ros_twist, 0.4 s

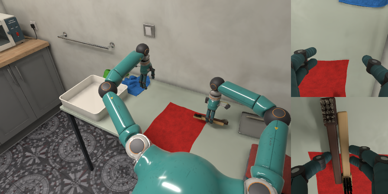R 543 28 65, 0 0 -100, -100 3 0, 30, tips 0 -23 145, 12 24 146, -12 25 146. L 573 440 184, 17 -1 -99, 98 -9 17, 85, tips 0 52 146, 12 -50 147, -12 -50 147. Base. Camera -351 -100 899, 67 42 -61, 48 -87 -6

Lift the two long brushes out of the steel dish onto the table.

right_twist: {linear: {x: -0.068, y: 0.217, z: -0.003}, angular: {x: -0.01, y: 0.00, z: -0.14}}
right_gripper: {position: 0.016}
right_thumb: {thumb_x: 0.000, thumb_y: 0.000, thumb_z: 0.000}
right_index: {index_x: 0.000, index_y: 0.000, index_z: 0.000}
right_middle: {middle_x: 0.000, middle_y: 0.000, middle_z: 0.000}
left_twist: {linear: {x: 0.000, y: 0.000, z: 0.000}, angular: {x: 0.00, y: 0.00, z: 0.00}}
left_gripper: {position: 0.085}
left_thumb: {thumb_x: 0.000, thumb_y: 0.000, thumb_z: 0.000}
left_index: {index_x: 0.000, index_y: 0.000, index_z: 0.000}
left_middle: {middle_x: 0.000, middle_y: 0.000, middle_z: 0.000}
cmd_vel: {linear: {x: 0.000, y: 0.000}, angular: {z: 0.000}}
